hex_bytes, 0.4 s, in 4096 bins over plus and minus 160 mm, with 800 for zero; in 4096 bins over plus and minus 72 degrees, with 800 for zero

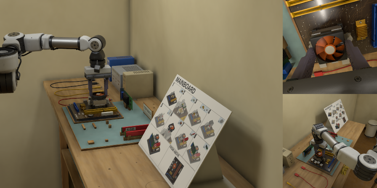R -189 642 1993, 0 100 0, -95 0 -30, 57. Camera 728, 0 31 95, 100 0 0

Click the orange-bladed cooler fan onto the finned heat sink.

8077FC806800800800933
